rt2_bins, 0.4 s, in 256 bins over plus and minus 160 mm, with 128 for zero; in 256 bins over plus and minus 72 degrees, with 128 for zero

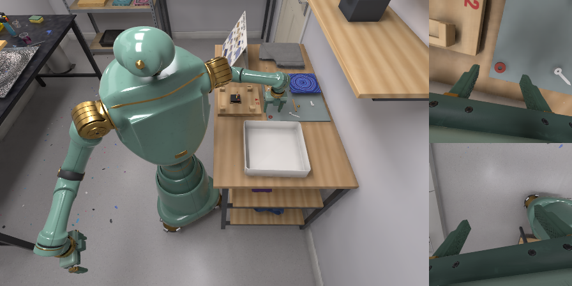R 300 -504 843, 0 -1 -100, -98 17 0, 110. L 84 581 865, -2 1 -100, 49 87 0, 70. Base. Camera 697 -130 1797, -51 28 -82, 50 87 -2

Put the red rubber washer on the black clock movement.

0 128 128 128 128 128 128 0 131 129 120 128 128 129 92 128 128 128
